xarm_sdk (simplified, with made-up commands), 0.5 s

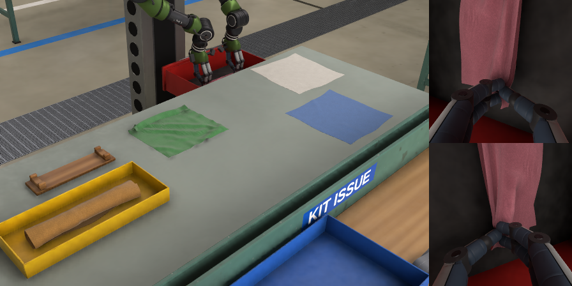R 170 23 707, 33 -1 -94, 94 -1 33, 0, tips 0 -7 145, 12 3 146, -12 4 146. L 173 218 707, 32 -1 -95, -95 1 -33, 0, tips 0 6 145, 12 -3 147, -12 -3 146. Base. Camera 1650 -1385 1724, -59 59 -54, 70 72 2
right.set_servo_cartesian([170.1, 23.3, 706.7, 160.8, 0.3, 89.4])
right.set_gripper_position(0)
right.move_thumb(0.0, -6.6, 144.9)
right.move_index(11.5, 2.6, 146.1)
right.move_middle(-11.5, 3.9, 146.2)
left.set_servo_cartesian([172.6, 218.2, 706.6, -161.0, -0.2, -90.6])
left.set_gripper_position(0)
left.move_thumb(0.0, 6.4, 144.8)
left.move_index(11.5, -2.6, 146.6)
left.move_middle(-11.5, -3.2, 146.5)
base.move(0.0, 0.0, 0.0)

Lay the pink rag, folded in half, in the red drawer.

right.set_servo_cartesian([141.9, 23.4, 687.2, 161.8, 0.2, 89.4])
right.move_thumb(0.0, 24.9, 123.4)
right.move_index(11.5, -22.3, 131.2)
right.move_middle(-11.5, -21.4, 131.2)
left.set_servo_cartesian([144.1, 218.3, 687.1, -162.0, 0.1, -90.6])
left.set_gripper_position(4)
left.move_thumb(0.0, -24.9, 123.6)
left.move_index(11.5, 22.7, 131.0)
left.move_middle(-11.5, 22.7, 131.0)
base.move(0.1, 0.1, 0.0)
